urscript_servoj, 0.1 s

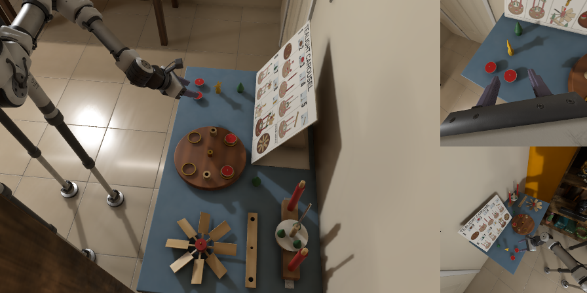R joints -106 97 114 131 -28 -62 84, 592 354 84, 49 52 -70, 73 -68 1, 58. Torso joints 678. Base. Camera 909 -383 940, -15 52 -84, 96 27 0
servoj([-1.8497, 1.6852, 1.9955, 2.2943, -0.4939, -1.0897, 1.4702])
rq_move(121)
set_torso([0.678])
set_base([0.000, 0.000, 0.0000])

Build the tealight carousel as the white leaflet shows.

servoj([-1.8405, 1.6488, 2.0285, 2.2351, -0.4692, -1.0948, 1.4545])
set_base([0.000, 0.000, 0.0001])
